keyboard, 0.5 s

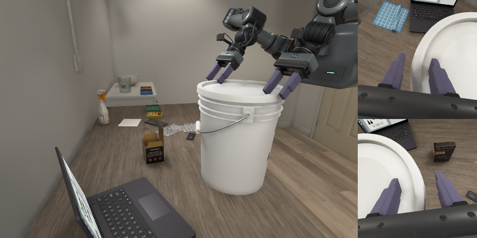R 144 122 827, -60 73 -32, -46 1 89, 62. L 277 123 583, -60 74 -31, -46 -1 89, 44. Base. Camera 489, 0 33 94, 100 0 0

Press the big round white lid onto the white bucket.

L> w1
